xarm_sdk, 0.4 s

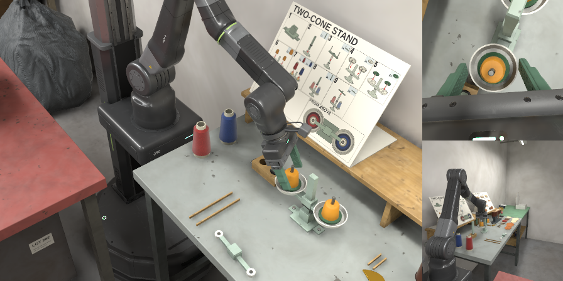R 642 57 919, 36 19 -91, 44 -90 -1, 79. Base. Camera 1271 -694 1888, -59 46 -66, 61 79 -1
arm.set_servo_cartesian([642.2, 57.4, 919.1, -179.3, -24.2, 25.7])
arm.set_gripper_position(612)
base.move(0.0, 0.0, 0.0)

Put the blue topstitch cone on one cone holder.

arm.set_servo_cartesian([624.1, 57.7, 970.2, -179.3, -24.2, 27.2])
base.move(0.0, 0.1, 0.0)
